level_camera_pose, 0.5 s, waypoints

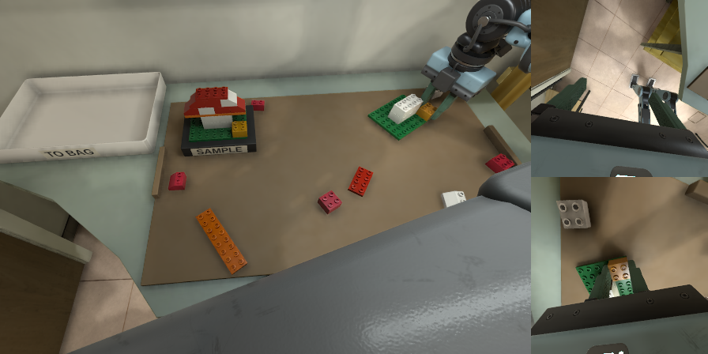R 388 417 450, 0 100 1, 57 1 -82, 30. L -421 317 -5, 0 100 0, 94 0 34, 110. Base. Head -20 58. Camera 453, 0 85 53, 100 0 0
R597604362500600501557501418030 L395579249500600500594500534110 B500500500 E500500

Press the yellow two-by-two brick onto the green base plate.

R597605362500600501558501419044 B499500500
